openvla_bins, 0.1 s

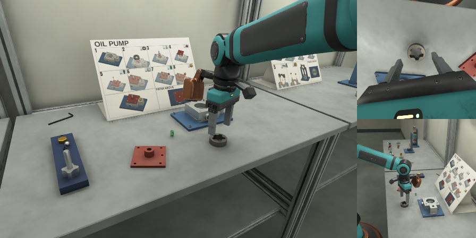R 127 21 668, -3 89 45, -67 31 -68, 76. Camera 375, 3 -89 -45

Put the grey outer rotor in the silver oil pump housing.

128 128 128 128 128 128 176
